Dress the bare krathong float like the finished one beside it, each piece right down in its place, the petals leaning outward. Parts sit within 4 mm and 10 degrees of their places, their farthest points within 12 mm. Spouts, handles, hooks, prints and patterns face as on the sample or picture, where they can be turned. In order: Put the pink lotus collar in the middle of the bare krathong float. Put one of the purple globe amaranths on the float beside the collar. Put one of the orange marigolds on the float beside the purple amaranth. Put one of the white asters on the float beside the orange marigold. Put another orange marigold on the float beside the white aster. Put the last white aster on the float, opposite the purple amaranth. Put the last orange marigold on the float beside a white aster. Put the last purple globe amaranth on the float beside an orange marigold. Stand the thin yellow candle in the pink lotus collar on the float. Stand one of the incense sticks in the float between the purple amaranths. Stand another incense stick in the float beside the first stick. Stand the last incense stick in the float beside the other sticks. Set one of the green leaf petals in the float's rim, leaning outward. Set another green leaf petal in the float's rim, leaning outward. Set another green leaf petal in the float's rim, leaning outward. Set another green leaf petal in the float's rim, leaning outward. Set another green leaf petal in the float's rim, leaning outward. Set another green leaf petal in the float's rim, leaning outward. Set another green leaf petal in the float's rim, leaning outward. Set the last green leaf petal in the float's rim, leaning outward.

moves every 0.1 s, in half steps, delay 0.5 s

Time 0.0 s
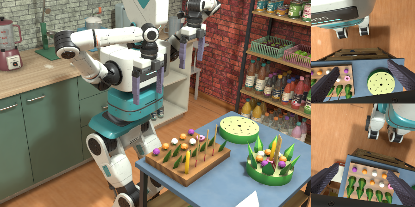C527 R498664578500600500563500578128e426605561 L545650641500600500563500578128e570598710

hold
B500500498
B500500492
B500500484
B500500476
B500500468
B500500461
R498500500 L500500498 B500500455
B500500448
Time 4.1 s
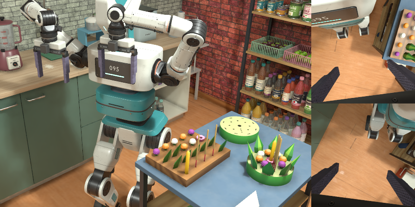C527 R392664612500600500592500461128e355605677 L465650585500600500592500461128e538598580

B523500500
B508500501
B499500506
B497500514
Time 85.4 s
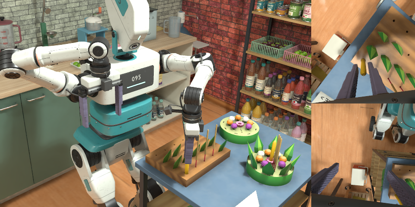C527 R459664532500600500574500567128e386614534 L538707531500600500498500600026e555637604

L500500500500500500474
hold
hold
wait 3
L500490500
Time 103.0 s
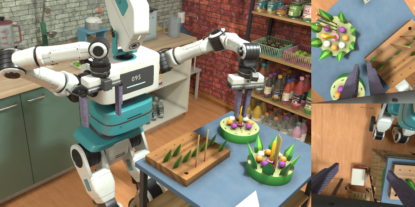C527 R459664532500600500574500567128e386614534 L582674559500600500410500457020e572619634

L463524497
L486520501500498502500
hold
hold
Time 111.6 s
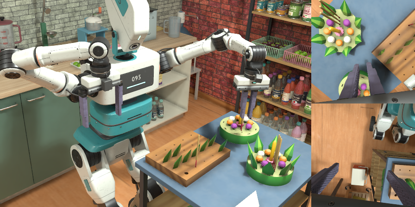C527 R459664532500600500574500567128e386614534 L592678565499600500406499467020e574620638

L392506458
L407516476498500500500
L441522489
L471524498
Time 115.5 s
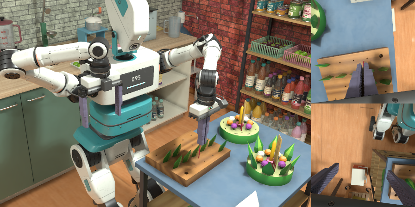C527 R459664532500600500574500567128e386614534 L554690546500600499427500431005e564619623

L584498593500546500500e534522589
L584500591502546500500
L582506592502536498500
L579512590502526498500
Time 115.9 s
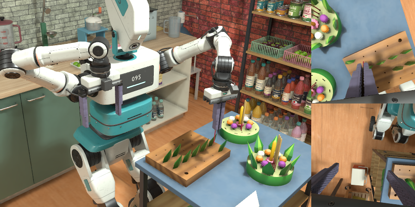C527 R459664532500600500574500567128e386614534 L572686566500600498409500458005e576618645

L569520578500516500500
L555530560
L532532536
L513526514e500506510
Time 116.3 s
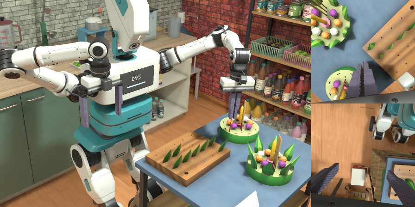C527 R459664532500600500574500567128e386614534 L593686589500600498400500494005e583624665

L504514501
hold
L500500500
hold
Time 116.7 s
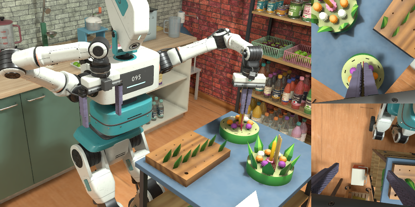C527 R459664532500600500574500567128e386614534 L605692603499600498400499501005e585631676

hold
L500506500
L500514500
L500518500
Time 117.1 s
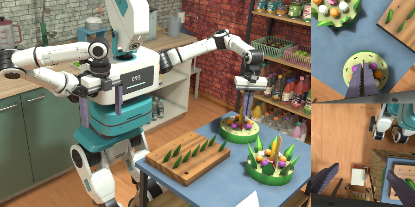C527 R459664532500600500574500567128e386614534 L605694603500600498400500501005e585631677

L500518500
L500516500
L500516500
L498522500
L500528500
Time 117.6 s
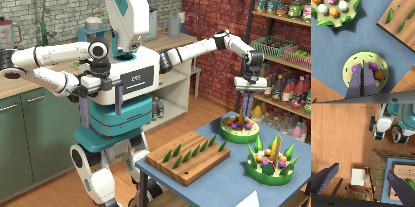C527 R459664532500600500574500567128e386614534 L605696603500600498400500500005e585632677

L500532500
L500532500
L500526500
L500518500
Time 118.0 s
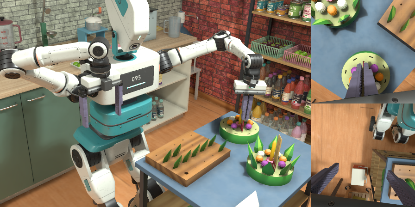C527 R459664532500600500574500567128e386614534 L605700603500600498400500500005e586633677

L500508500
L500504500
L500502500
hold
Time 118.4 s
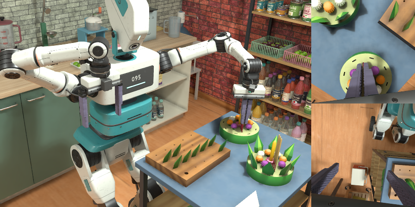C527 R459664532500600500574500567128e386614534 L605705603500600498400500500005e586635677

hold
L500502500500500500517
hold
hold
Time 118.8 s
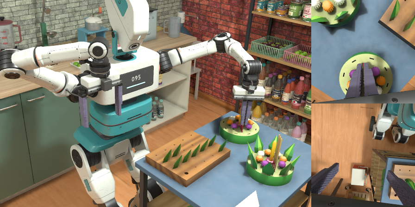C527 R459664532500600500574500567128e386614534 L605705603500600498400500500005e586635677

hold
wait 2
L500490500
L500476500
L500458498
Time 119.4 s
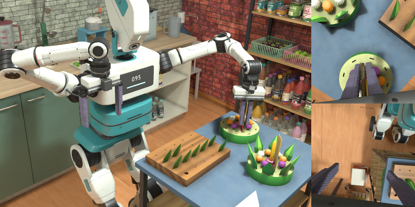C527 R459664532500600500574500567128e386614534 L605705603500600498400500500022e586636677

L500446498e493476495
L500438490e493470483
L501432473500504502500e491468467
L491438453501516504500
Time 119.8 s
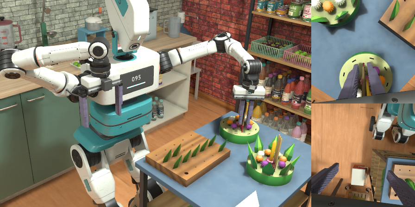C527 R459664532500600500574500567128e386614534 L605702603500600498400500500022e586635677

L468456433502532510500
L442480424505548515500
L416498429508562519500
L400514440510568520500
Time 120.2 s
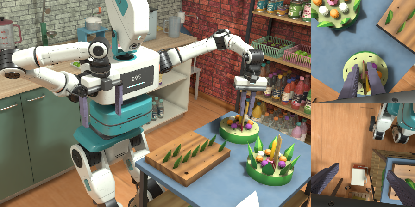C527 R459664532500600500574500567128e386614534 L605688599499600498400499503022e584629674

L396530451512566520500
L409544463509552515500e487512433
L434554476505528507500
L459552490503510504500
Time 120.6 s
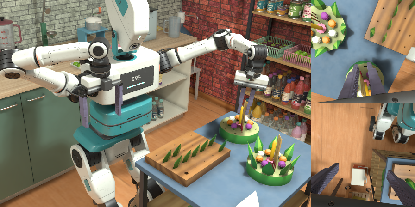C527 R459664532500600500574500567128e386614534 L593684585488599504407488536022e583626655

L481540498
L494524501498500500500
hold
L500500500
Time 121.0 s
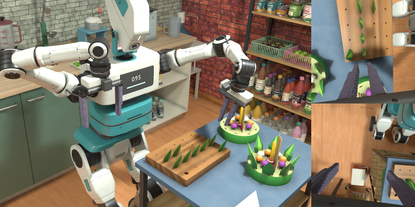C527 R459664532500600500574500567128e386614534 L572694577482597518430475566022e580629640

hold
hold
L498508500
L496518503
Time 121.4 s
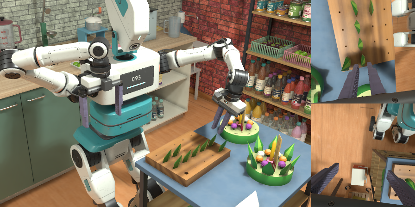C527 R459664532500600500574500567128e386614534 L571698577482597517430475567022e581631640

L495536507
L491550508
L490556510
L492552510
L493538507
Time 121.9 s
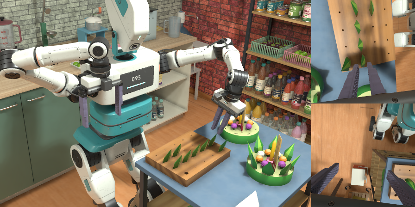C527 R459664532500600500574500567128e386614534 L570701577482597517430475567022e581632640

L495524503
L496512503
hold
hold
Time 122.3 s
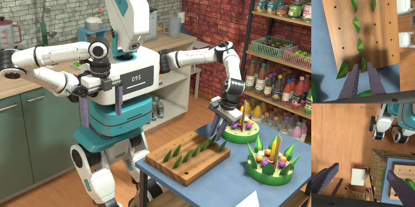C527 R459664532500600500574500567128e386614534 L568713579482597517430475567022e584637642

hold
L500498500500500500478
hold
hold
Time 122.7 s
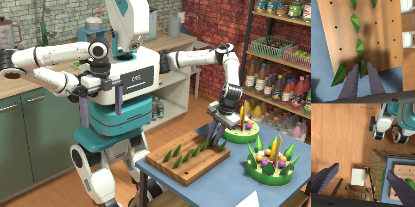C527 R459664532500600500574500567128e386614534 L568715580482597517430475567022e584638642

hold
hold
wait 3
L500490500
L500472500e496484501
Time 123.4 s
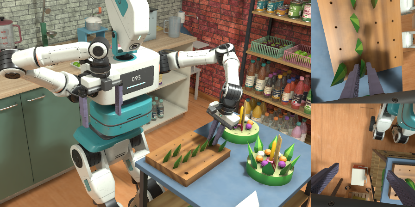C527 R459664532500600500574500567128e386614534 L568715580482597517430475567012e584638642

L502452500e492472502
L506438499
L527434501
L561436508500498500500
L593448518500486500500
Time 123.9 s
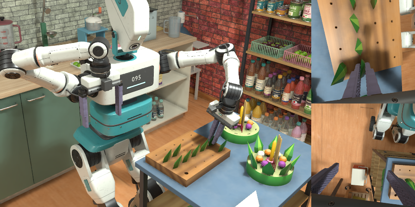C527 R459664532500600500574500567128e386614534 L568712580482597517430475567012e584636642

L615462526500466500500
L624478538502444500500
L622488551502426500500
L613492565502418498500e513504553
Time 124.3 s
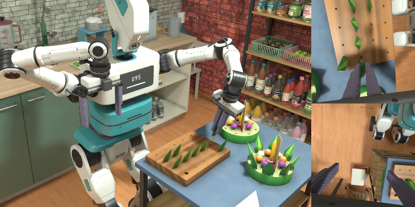C527 R459664532500600500574500567128e386614534 L577696581481597517429475565012e582631644

L606496579500414498500e511502567
L590502592500418498500
L573510608502428498500
L551518610502448498500
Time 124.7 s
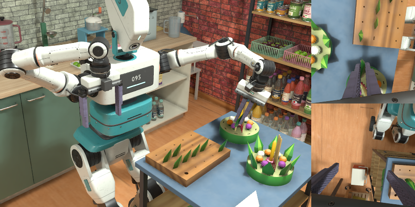C527 R459664532500600500574500567128e386614534 L601692588475597509410474534012e585633650

L525526603500474500500
L509530578500492500500
L501532545
L498524519
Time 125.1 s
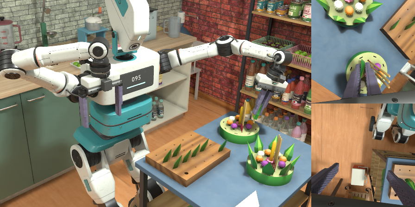C527 R459664532500600500574500567128e386614534 L622693612476597492408475470012e587635668

hold
hold
hold
hold
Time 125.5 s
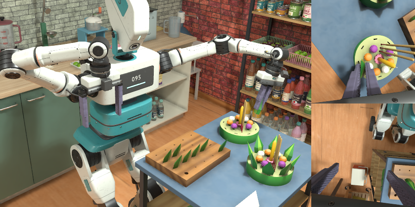C527 R459664532500600500574500567128e386614534 L624699626477597490410475463012e586640684

L500510500
L500520500
L500524500
L500524500
L500520500
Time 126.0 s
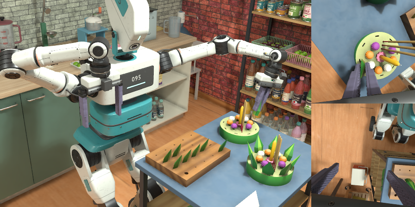C527 R459664532500600500574500567128e386614534 L624700626477597490410475464012e586641685

L500518500
L500522500
L500526500
L502534500e502504500
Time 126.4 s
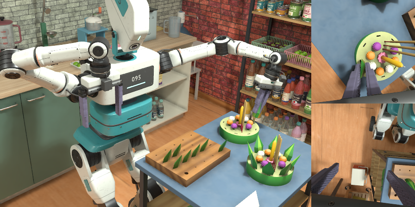C527 R459664532500600500574500567128e386614534 L624705626477597490410475464012e586642686

L502534500e502504500
L502526500e502504500
L502520500
L502510500
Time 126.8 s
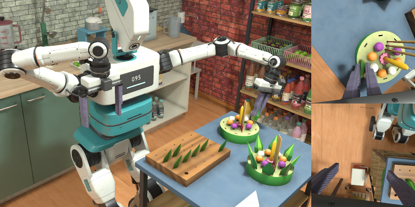C527 R459664532500600500574500567128e386614534 L624708627477597490410475464012e586644686

L502504500
hold
hold
L502502500500500500510
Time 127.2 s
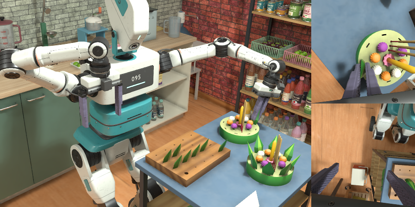C527 R459664532500600500574500567128e386614534 L624712627476597490410474464012e587644685

hold
hold
L500502500
L500498500
L504482501
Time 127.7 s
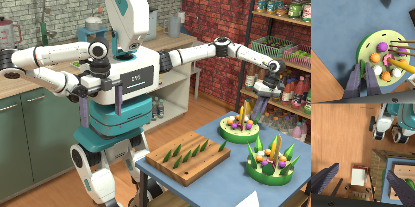C527 R459664532500600500574500567128e386614534 L624712627476597490410474464012e587644685

L509464502
L513444504
L517426505
L520404498
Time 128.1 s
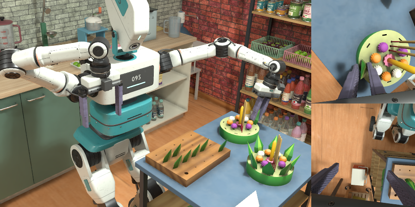C527 R459664532500600500574500567128e386614534 L624712627476597490410474464022e587644685

L522388485
L509390464502500500500
L494404440
L471430418e485460427
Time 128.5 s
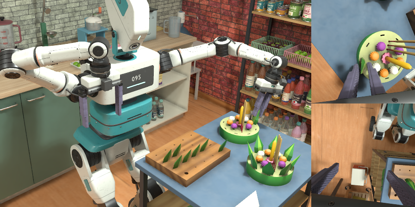C527 R459664532500600500574500567128e386614534 L627703627476597490410474464022e586641683

L448456404500502500500
L433480401500514500500
L423498401500530500500
L418514406500550500500
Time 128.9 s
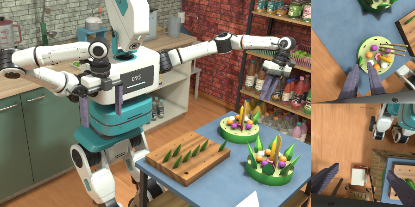C527 R459664532500600500574500567128e386614534 L629677620476597490410474464022e586631668

L415524413500570500500
L414536417498578500500
L417546421498578502500e482508430
L420556428500578502500
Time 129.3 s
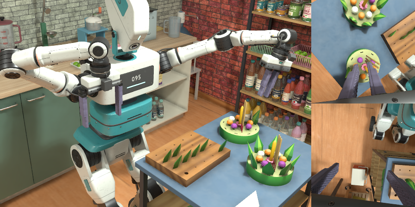C527 R459664532500600500574500567128e386614534 L617671601476597493408475471022e583626656

L426566435500574500500
L441572449498556500500
L456568462498534500500
L474552481498516500500
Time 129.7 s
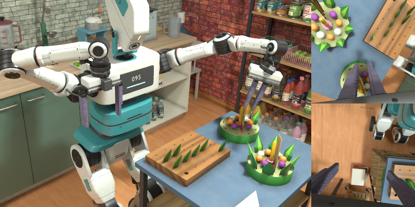C527 R459664532500600500574500567128e386614534 L596679580476597508408475528022e580628641

L489534494
L496516501
L500506500500500500500
hold
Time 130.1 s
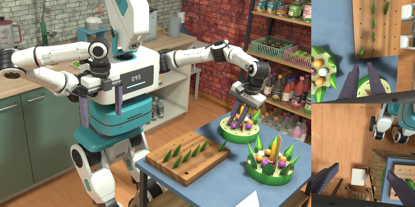C527 R459664532500600500574500567128e386614534 L582694568481597517428475565022e577633629

hold
L498508502
L497518505
L493534507
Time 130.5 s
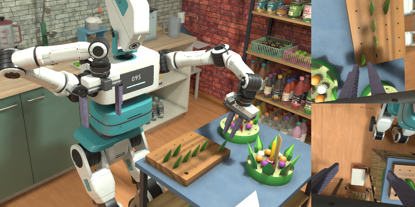C527 R459664532500600500574500567128e386614534 L581698567482597517430475567022e577635629

L491548508
L489554508
L490552510e509512513
L491538508
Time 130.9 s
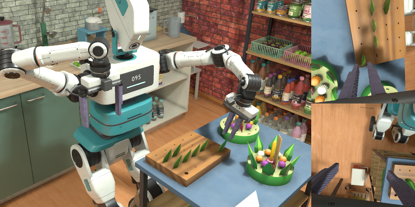C527 R459664532500600500574500567128e386614534 L580701568482597518430475567022e578636630

L495524503
hold
L500504500
hold
